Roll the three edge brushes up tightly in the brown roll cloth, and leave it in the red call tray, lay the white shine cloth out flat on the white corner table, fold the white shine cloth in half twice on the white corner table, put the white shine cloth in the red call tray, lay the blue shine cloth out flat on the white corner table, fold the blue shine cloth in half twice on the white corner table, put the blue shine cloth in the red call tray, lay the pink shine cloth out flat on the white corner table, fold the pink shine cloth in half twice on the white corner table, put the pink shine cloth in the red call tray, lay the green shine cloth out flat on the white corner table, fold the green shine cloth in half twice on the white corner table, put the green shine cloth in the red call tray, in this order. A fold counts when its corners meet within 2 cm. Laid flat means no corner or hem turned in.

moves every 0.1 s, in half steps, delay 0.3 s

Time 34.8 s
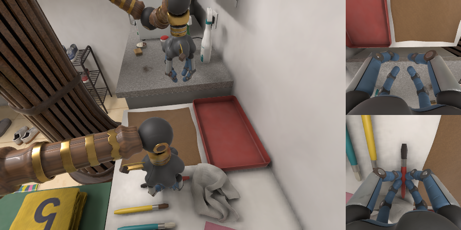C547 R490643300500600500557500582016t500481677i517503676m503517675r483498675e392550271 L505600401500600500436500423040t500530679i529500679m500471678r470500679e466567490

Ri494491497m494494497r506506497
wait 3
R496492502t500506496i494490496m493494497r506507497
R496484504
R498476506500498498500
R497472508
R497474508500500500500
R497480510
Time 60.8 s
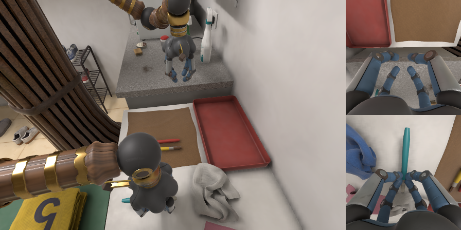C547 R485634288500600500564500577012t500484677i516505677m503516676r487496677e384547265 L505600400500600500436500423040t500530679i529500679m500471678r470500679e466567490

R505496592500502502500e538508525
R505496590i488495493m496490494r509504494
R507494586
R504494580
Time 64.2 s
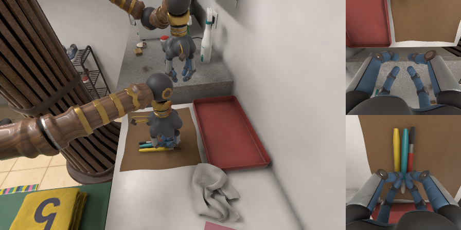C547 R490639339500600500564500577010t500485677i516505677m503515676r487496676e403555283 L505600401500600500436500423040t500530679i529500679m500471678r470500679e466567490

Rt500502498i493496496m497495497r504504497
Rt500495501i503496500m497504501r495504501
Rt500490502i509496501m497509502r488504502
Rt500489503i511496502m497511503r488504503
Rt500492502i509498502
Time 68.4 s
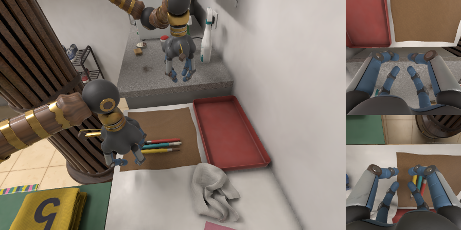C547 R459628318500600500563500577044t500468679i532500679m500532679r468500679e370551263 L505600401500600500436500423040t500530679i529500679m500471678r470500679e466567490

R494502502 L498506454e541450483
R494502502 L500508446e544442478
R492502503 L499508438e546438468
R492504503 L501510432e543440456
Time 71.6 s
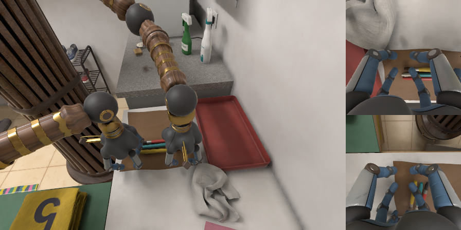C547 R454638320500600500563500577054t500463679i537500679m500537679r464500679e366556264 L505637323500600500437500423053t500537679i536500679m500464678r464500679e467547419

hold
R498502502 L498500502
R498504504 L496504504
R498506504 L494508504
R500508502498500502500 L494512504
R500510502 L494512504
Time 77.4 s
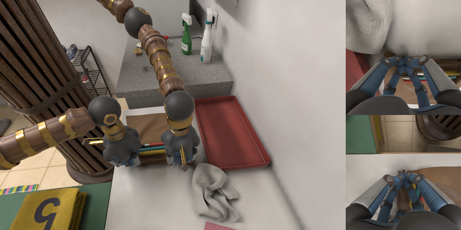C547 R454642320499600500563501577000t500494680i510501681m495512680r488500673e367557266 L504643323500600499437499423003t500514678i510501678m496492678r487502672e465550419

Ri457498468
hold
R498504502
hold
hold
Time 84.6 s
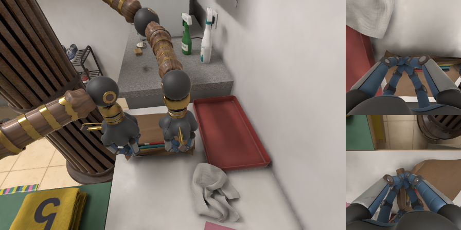C547 R454633328501600492563506577000t500494680i510502682m495511680r488500673e375556267 L502634331501600491437494422003t500514678i510501678m496492678r487502672e471556439

R496496522482500497500 L498496522484500499500
R498498522484500499500 L498496520484500499500
R498500520484500499500 L498500520484500499500
R498500520484500499500e544496521 L496500520484500497500
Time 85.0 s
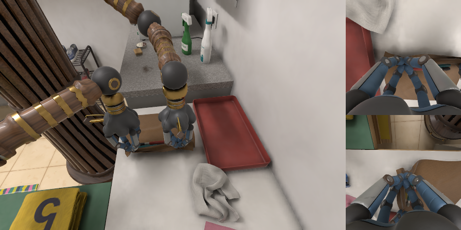C547 R453633332502598479564515576000t500494680i510502682m495511680r488500673e382556270 L502633336502598480437485424002t500514678i510501678m496492678r487502672e470562452

R496502520482500499500e556484520 L496502520484500497500
R496502520482500497500e568470521 L498504520482500497500
R498504522482500497500e574464522 L496506522480500500500
R498504522482500499500e575466530 L496504522480500500500
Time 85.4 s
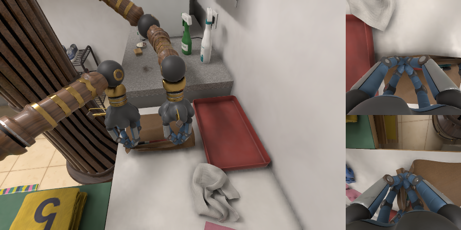C547 R453633335503595467564523573000t500494680i510502682m495511679r488500673e392555275 L501633339504595468437477426002t500514678i510501678m496492678r487502672e466569463

R498506520482500499500e565476535 L498506520482500497500
R497504518482500499500e555484538 L497506518484500497500
R497504516484500499500e547490536 L495504516486500499500
R495504514488500499500e541488531 L497504514486500499500
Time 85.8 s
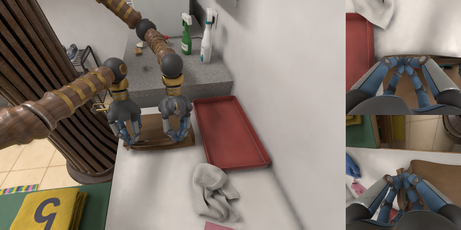C547 R453634339505589454564532570000t500494680i510502682m495511679r488500673e407548281 L501634343505589454437467430002t500514678i510501678m496492678r487502672e459577474

R497502510490500499500e536486525 L497504510488500499500
R499502508492500499500e530486522 L497502508492500499500
Re517492513
hold
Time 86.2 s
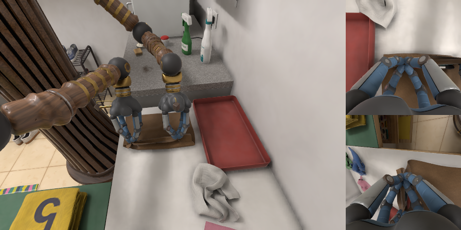C547 R452635342506583445564539566000t500494680i510502682m495511679r488500673e416545288 L501635346506583445436461434002t500514678i510501678m496492678r487502672e453582480

hold
hold
hold
hold
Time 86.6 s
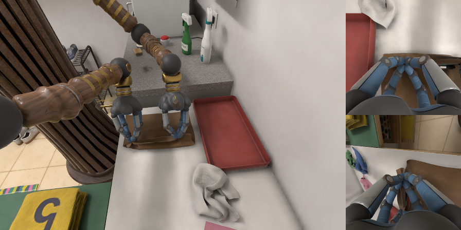C547 R452635342506582442565541564000t500494680i510502682m495511679r488500673e418544289 L501635347506582443436459435002t500514678i510501678m496492678r487502672e452583481

L498498500
hold
hold
hold
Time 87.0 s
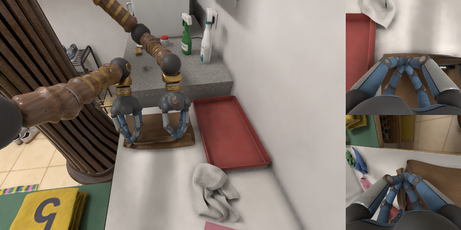C547 R452635342506582443565541565000t500494680i510502682m495511679r488500673e418544289 L501635346506582443436459435002t500514678i510501678m496492678r487502672e452583481

hold
hold
hold
hold
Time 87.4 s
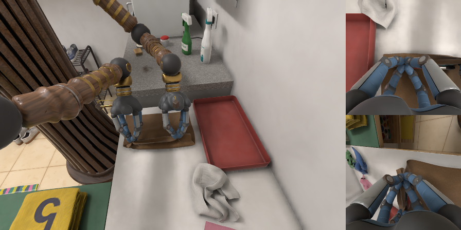C547 R452635342506582443565541565000t500494680i510502682m495511679r488500673e418544289 L501635346506582443436459435002t500514678i510501678m496492678r487502672e452583481

hold
hold
hold
hold
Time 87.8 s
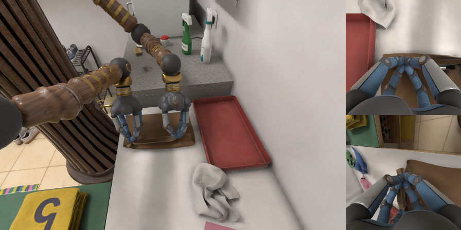C547 R452635342506582443565541565000t500494680i510502682m495511679r488500673e418544289 L501635346506582443436459435002t500514678i510501678m496492678r487502672e452583481

hold
hold
hold
hold
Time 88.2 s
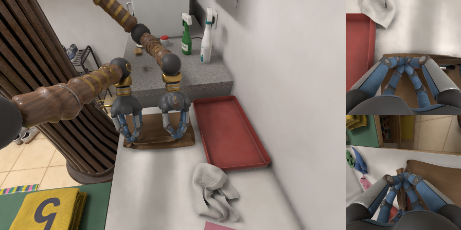C547 R452635342506582443565541565000t500494680i510502682m495511679r488500673e418544289 L501635346506582443436459435002t500514678i510501678m496492678r487502672e452583481

hold
hold
hold
hold
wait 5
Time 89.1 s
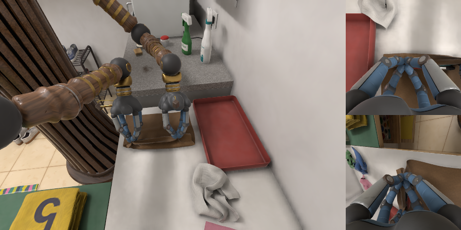C547 R452635342506582443565541565000t500494680i510502682m495511679r488500673e418544289 L501635346506582443436459435002t500514678i510501678m496492678r487502672e452583481

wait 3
R498500504498500500500e511494507 L496500504498500500500
R497500508e519486515 L497500508496500500500
R497500512496500500500e524484518 L499502510496500498500
R497502512494500498500e526486522 L499502512494502498500
R495504512494500498500e528488526 L497502514494500498500
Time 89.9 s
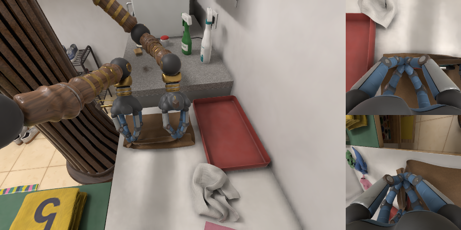C547 R452636343506581442564541564000t500494680i510502682m495511679r488500673e420543291 L500636347506581442436458435002t500514678i510501678m496492678r487502672e450584482

R497502512494502500500e526490526 L497502514494500498500
R497502512496500500500e524490526 L497502514494500500500
R495502512496500500500e524486524 L499502512494500500500
R497502510e522486522 L499502510
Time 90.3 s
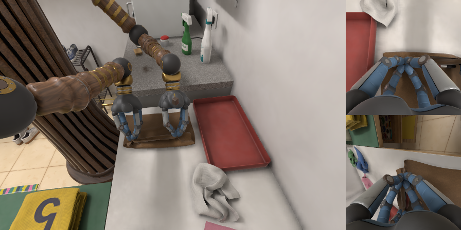C547 R452636346506578438565544562000t500494680i510502682m495511679r488500673e426540296 L500636350507579439436456437002t500514678i510501678m496492678r487502672e447586485

R499502508498500500500e520486519 L496502506498502500500
L498500504
R498498500
hold
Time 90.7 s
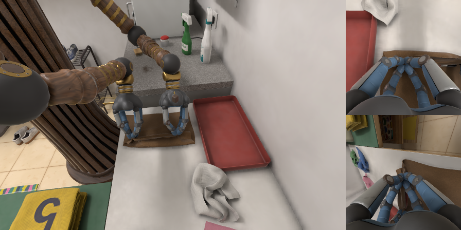C547 R451637348506577436565545561000t500494680i510502682m495511679r488500673e431537301 L500637352506577436435454439002t500514678i510501678m496492678r487502672e444588487

hold
hold
hold
hold
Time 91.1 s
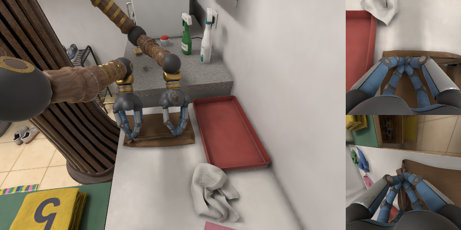C547 R451637348506577436565545561000t500494680i510502682m495511679r488500673e431537301 L500637352506577436435454439002t500514678i510501678m496492678r487502672e444588487

hold
Rt500526481i457498468m504463472 Lt500478485m504533474r518498488
Rt500515488i471498479m504475481r514500491 Lt500486490i478499483m504521483r511498493
Rt500494496i498498492m504500494r496501500 Lt500503497i501499495m504497496r495498502
Rt500478501i517499498m504517499r484501505 Lt500514501i517499501m504480501r484498507
Rt500480501i523500500m504521501r481502506 Lt500516502i520500502m504477502r482498508
Rt500483502i521500500m504521504 Lt500513503i519500503m503478503
Ri509500499m502509502r494500502 Lt500505501i508500501m501490501r495500502
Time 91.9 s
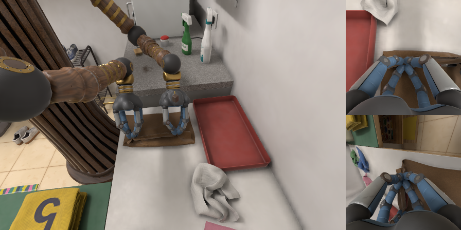C547 R451637348506577436565545561006t500486677i513500678m497513675r484499674e431537301 L500637352506577436435454439010t500518676i514500676m497488675r483501673e444588487

Rt500498499i501500499m501502501 Lm500498500
Lt500499500i499500500m500502501
hold
Rm500499500 Li499500500m500501500
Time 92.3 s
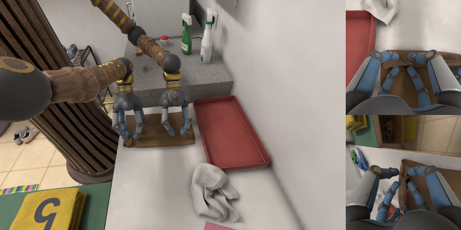C547 R451637348506577436565545561042t500470679i531500678m500531679r470500679e431537301 L500637352506577436435454439043t500531679i531500679m500469678r470500679e444588487

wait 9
R496498504e509492509 L496496504
R497496510e517482517 L497494508
R497494514e520480519 L497494512
R497492516e518484519 L495494514
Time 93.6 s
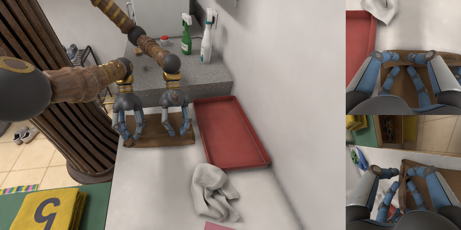C547 R451637348506577436565545561040t500470679i530500679m500530679r470500679e432536301 L500637352506577436435454439040t500530679i530500679m500470679r470500679e444588488

R495490516e513490517 L495492516
R495490516 L497490516
R495492516e511492515 L497488516
R497492514e515484517 L495488516
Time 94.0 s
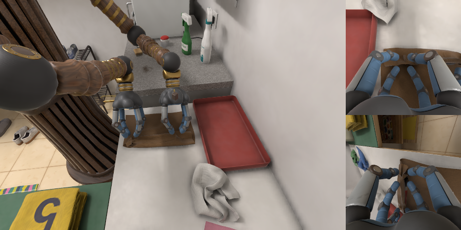C547 R451636351506577436565546561040t500470679i530500679m500530679r470500679e435533305 L500636355506577436435454439040t500530679i530500679m500470679r470500679e442588490

R499488512e515480513 L497488518502500500500
R499484510504500500500e510476505 L502484520504500500500
R499482510508500499500e503478492 L504478522508500499500
R501482508510500501500e497482482 L504476522512500501500
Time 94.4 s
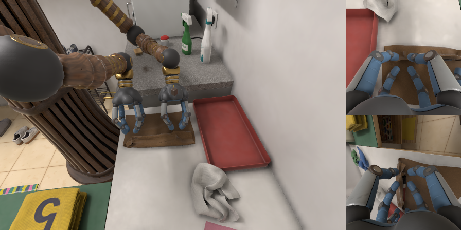C547 R451634354506577436565545561040t500470679i530500679m500530679r470500679e438530309 L499634358506577436435454439040t500530679i530500679m500470679r470500679e441589493

R501482508514500501500 L506472522514500501500
R501480508516500501500 L510470523514500501500e543468505
R500480506516500503500 L510472523516500503500
R502478506514500503500 L510470521516500503500
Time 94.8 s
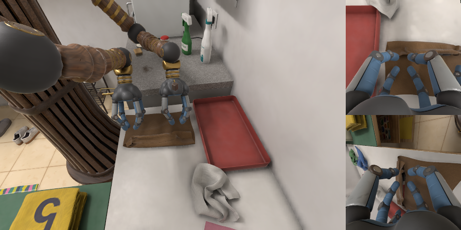C547 R451630357506581441565542564040t500470679i530500679m500530679r470500679e438526305 L501629364506581441435458436040t500530679i530500679m500470679r470500679e445585495

R502480506514500501500 L508472519514500501500
R502484504514500499500 L507478517514500501500
R500486502510500499500 L507482513512500501500
R498490502508500501500 L503486508508500499500
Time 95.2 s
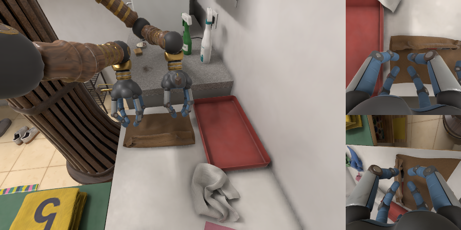C547 R452626359505587451564535569040t500470679i530500679m500530679r470500679e435523299 L503623369505587451436465432040t500530679i530500679m500470679r470500679e453579495

R498496502 L500492506
hold
hold
hold
